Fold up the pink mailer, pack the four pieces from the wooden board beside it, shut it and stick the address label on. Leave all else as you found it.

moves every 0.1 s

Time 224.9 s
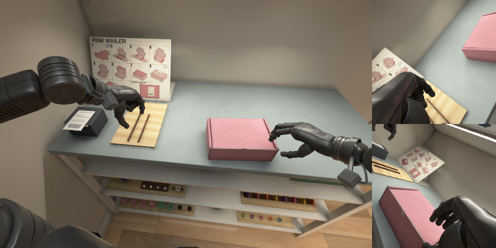C545 R575605334468589533450455574039t515521624i521574626m504575625r488575622l473577609e635565231 L460588349505600507447508416035t515487624i515419626m507457574r490460566l478460559e376551288 E523544

R522500496507484504500t501512498i500494499m500498500r500496500l500497500
R524500495508482504500t500501500i500497500m500497500l500497500
R524499495509482505500t500500501i500496500m500496500r500497500l500497500
R524499496509482505500t499497501m500496500r500498500
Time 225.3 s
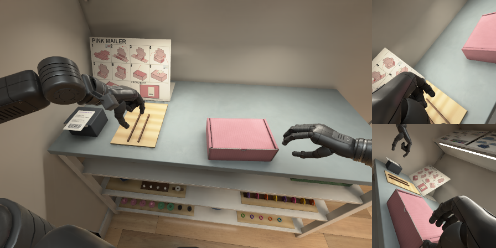C545 R584605332457584534438445557032t515525624i521570625m504573625r488571622l473574609e633576229 L460588349505600507447508416035t515487624i515419626m507457574r490460566l478460559e376551288 E523544

R523500496508483504500t500505499i500497499m500499500
R516500498506488503500t501514497i500493499m500497500l500499500
R507499499t500499500i500501500m500501500
Rm500498500
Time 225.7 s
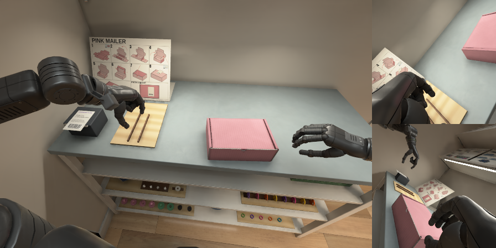C545 R590605331447578533433438541020t516532623i521565625m504570625r488570622l473572609e631580232 L460589349505600507447508416035t515487624i515419626m507457574r490460566l478460559e376551288 E523544

Ri500504501
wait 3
R501500500
hold
R501500500
hold
hold
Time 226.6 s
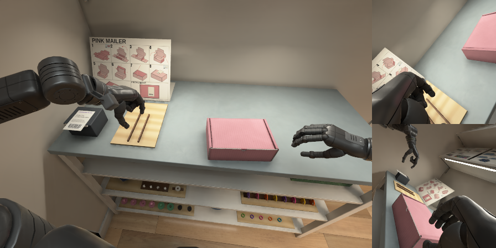C545 R590605331448579532433438541030t515524624i521569626m504569625r488570622l473572609e631580232 L461588349505600507447508416035t515487624i515419626m507457574r490460566l478460559e376551288 E523544

hold
B500494506
B502483518
B504469534
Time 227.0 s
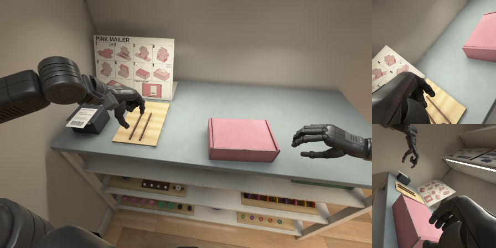C545 R591604331448579532432439541030t515524624i521569626m504569625r488570622l473572609e633580232 L461589349505600507447508416035t515487624i515419626m507457574r490460566l478460559e378551287 E523544

B505457547
B506448556
B508442561
B508443560
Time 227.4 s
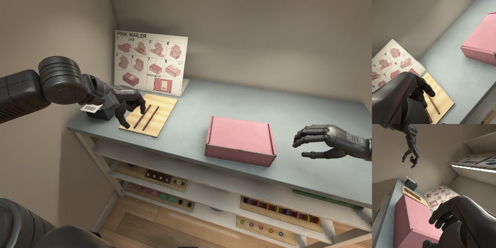C545 R591605331447579533433438541030t515524624i521569626m504569625r488570622l473572609e628580231 L461588349505600507447509416035t515487624i515419626m507457574r490460566l478460559e375551293 E523544

B507447557
B506455549
B505465538
B503479523
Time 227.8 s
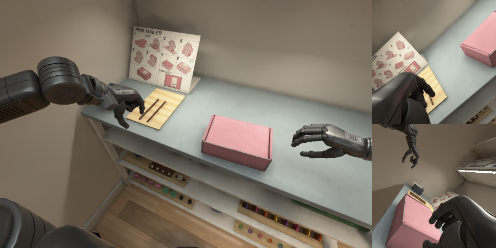C545 R589605331447579532433438541030t515524624i521569626m504569625r488570622l473572609e628580232 L460588349504600507447508416035t515487624i515419626m507457574r490460566l478460559e374551289 E523544

hold
hold
hold
hold
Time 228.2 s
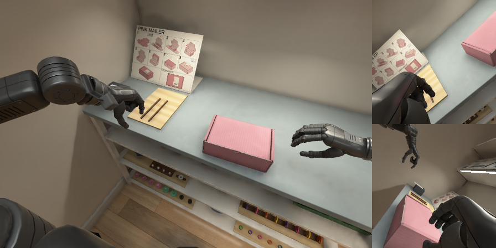C545 R590605331448579532433439541030t515524624i521569626m504569625r488570622l473572609e632580232 L460589349505600507447508416035t515487624i515419626m507457574r490460566l478460559e377551287 E523544

hold
hold
hold
hold
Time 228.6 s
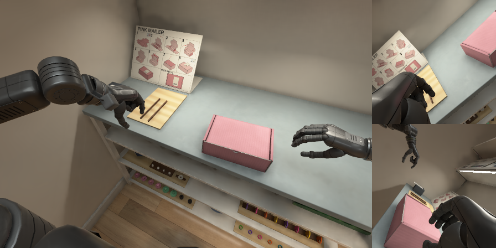C545 R590605331447579532433438541030t515524624i521569626m504569625r488570622l473572609e631580232 L460588349505600507447508416035t515487624i515419626m507457574r490460566l478460559e376551288 E523544

hold
L497503520501497493500
L494508540503494487500t500497500i500503500
L489511549504492485500t500495500i500505500
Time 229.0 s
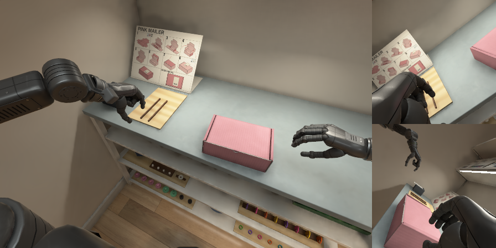C545 R590605331448579532433438541030t515524624i521569626m504569625r488570622l473572609e631580232 L460590357513599509451514414034t515487625i515420626m507457574r490460566l478460559e376551288 E523544

L485512548505492486500t500498500i500502500
L481513546506492487500
L477514543507492488500t500498500i500502500
L472515541508492490500t500497500i501505500
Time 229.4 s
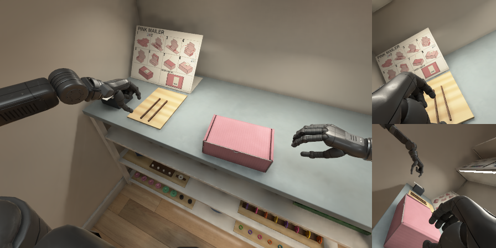C545 R590605331448579532433438541030t515524624i521569626m504569625r488570622l473572609e631580232 L452596378531593520466530411029t515484625i515423626m507457574r490460566l478460559e377552288 E523544

L468515538509492491500t500491499i501511499m500500498r500500498l501500499
L464515534510492493500t500499500i500500499m499500500r500500501l501501501
L463515529509493495500t500499500i500499500r500500501
L468511520508495497500m500500501r500500501
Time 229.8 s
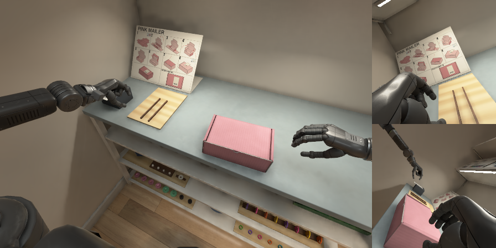C545 R590605331448579532433438541030t515524624i521569626m504569625r488570622l473572609e631580232 L438603392537587534479543413024t515480624i515426625m506457574r490460566l479461560e377552289 E523544

L475508514506497498500
L480505510505498499500
L480505509505497499500
L475507510506497499500
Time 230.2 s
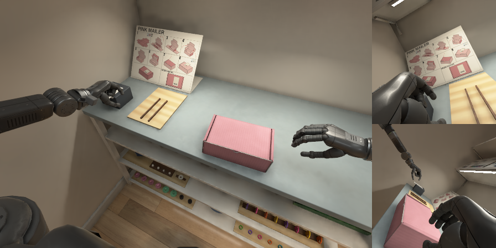C545 R590605331448579532433438541030t515524624i521569626m504569625r488570622l473572609e631580232 L429605397537583542483550415024t515480624i515426625m506457574r490460566l479461560e377553289 E523544

L465510512508497499500
L457512512510497500500t500499500
L453511508511498501500t500494499i500505499m500500499r500500499l500500499
L450510503511499503500t500499500i500501500m500499500r500499500
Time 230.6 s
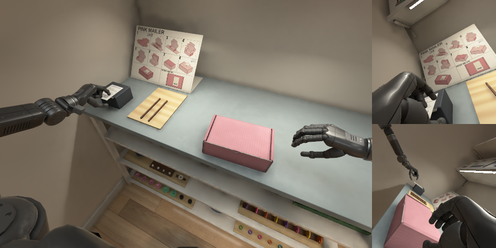C545 R590605331448579532433438541030t515524624i521569626m504569625r488570622l473572609e631580232 L411610401535576554485562423019t515477624i515429625m506457574r490460566l479461559e377553290 E523544

L450509497512500504500t500497500i500503500
L456509498512501503500t500492499i500507499m500500498r500500498l500499498
L470513505513501501500t500498500i500503500m500500501r500501500l500500501
L486514510511501500500t500498500i500503500m500500501l500500501
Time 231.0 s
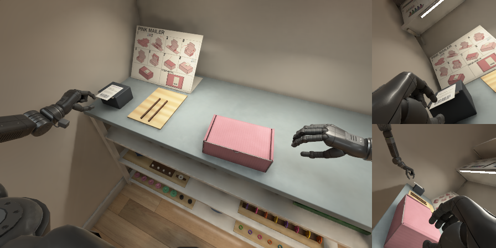C545 R590605331448579532433438541030t515524624i521569626m504569625r488570622l473572609e631580232 L395615403534567566482574435013t515473624i516433625m506456573r490460565l479461559e379556293 E523544

L496508508507500500500t501492498i501508498m500500499r500500499l500500499
L500501503t500501500i499500500m500500501r500499500l501500500
Lt500494499i500506499m500500499r500499499l500500499
L501498498500500500500t499505501i499496501m500500501r500500501l500500501
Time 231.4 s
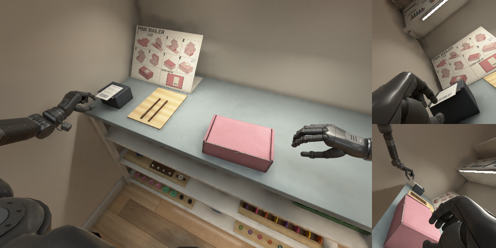C545 R590605331448579532433438541030t515524624i521569626m504569625r488570622l473572609e631580232 L395616404534564569482576438008t515469623i516437624m507456573r490460565l479461559e381559296 E523544

L500498499
hold
Lt500502501i500498501
L504499506
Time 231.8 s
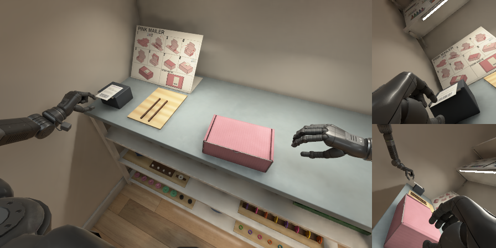C545 R590605331448579532433438541030t515524624i521569626m504569625r488570622l473572609e631580232 L395617404534564569482576438014t515474624i515433625m507456574r490460566l479461559e381559296 E523544

L508500514
L510500519
L510500520
L510500519
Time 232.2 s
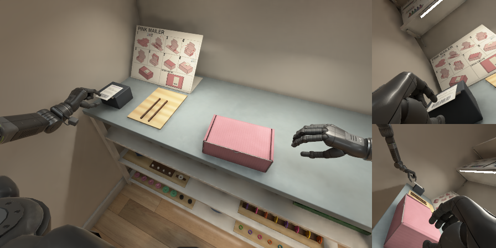C545 R590605331448579532433438541030t515524624i521569626m504569625r488570622l473572609e631580232 L398617412534564569482576438014t515474625i515433626m507456574r490460566l479461559e384562301 E523544

L509500518
L506499513
hold
hold
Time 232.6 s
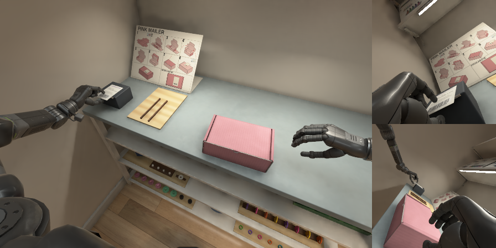C545 R590605331448579532433438541030t515524624i521569626m504569625r488570622l473572609e631580232 L400618417534564569482576438014t515474625i515433626m507456574r490460566l479461559e388565305 E523544

Lt500497500i500503500
Lt500494500i500506500
Lt500494500i500506500
Lt500494500i500506500
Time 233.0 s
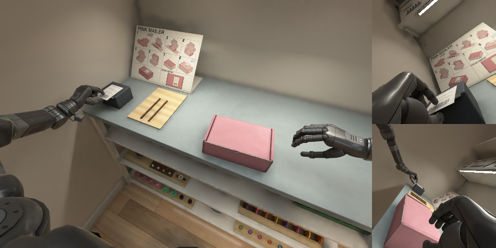C545 R590605331448579532433438541030t515524624i521569626m504569625r488570622l473572609e631580232 L400617417534564569482576438007t515469625i515438626m507456574r490460566l479461559e388565305 E523544

Lt500495500i501506500
Lt500495500i501506500
Lt500495500i501507500
Lt500494499i500502499
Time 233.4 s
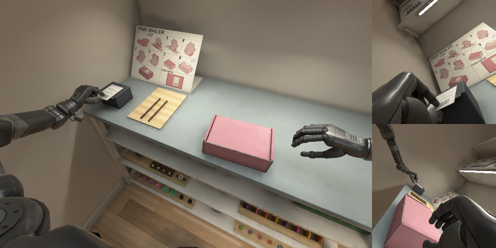C545 R590605331448579532433438541030t515524624i521569626m504569625r488570622l473572609e631580232 L400617417534564569482576438000t515464625i516443627m507456574r490460566l479461559e388565305 E523544

Lt500493498i501509497
Lt502486495i503516493m500500497r500500497l500500498
Lt503479491i505522489l501500497
L501497500i504521489m500500497r500500497
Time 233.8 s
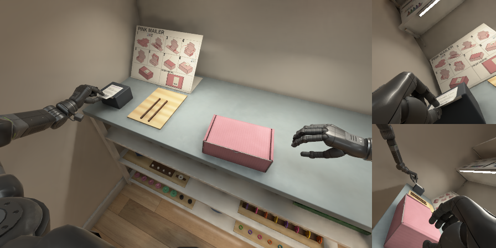C545 R590605331448579532433438541030t515524624i521569626m504569625r488570622l473572609e631580232 L400617417534564569482577438000t515458623i516445626m507456571r490460563l479461557e387565306 E523544

L502494500t502483493i505525489m500500497r500500497l501499497
L502489501t502485494m500500497
L502486502m500500497r500500497l500500498
L503483503t502484494m500500497r500500497l500500498
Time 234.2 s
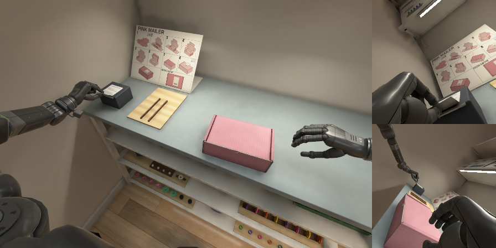C545 R590605331448579532433438541030t515524624i521569626m504569625r488570622l473572609e631580232 L400613418534564569482576438000t515458623i517448625m507456568r491460561l479460555e387563304 E523544

L503481502
L503480503i504521490m500500497r499499498l500499498
L503480504
L503479503
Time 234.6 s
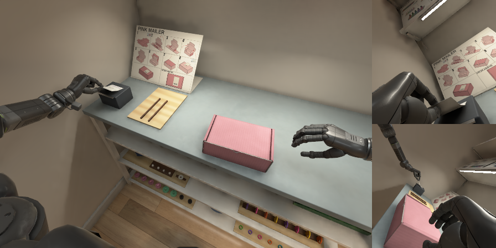C545 R590605331448579532433438541030t515524624i521569626m504569625r488570622l473572609e631580232 L401606420534564569482576438000t515457623i517448625m507456565r490459558l479459552e386561304 E523544

L502478502m500499498r500499499l500499499
L500477499
L499475496
L497475492r500499499
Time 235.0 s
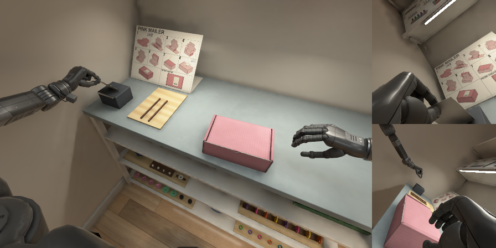C545 R590605331448579532433438541030t515524624i521569626m504569625r488570622l473572609e631580232 L401598420534564569482576438000t515457623i517448625m507455563r490459557l478458551e384558301 E523544

L496474489
L497480491
L499490495
hold
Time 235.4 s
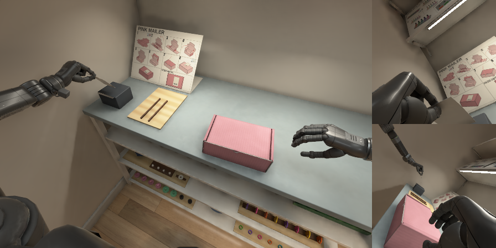C545 R590605331448579532433438541030t515524624i521569626m504569625r488570622l473572609e631580232 L400590417534564569482576438000t515457623i517448625m507455563r490458556l478458551e381555297 E523544

hold
hold
hold
hold
L503498498
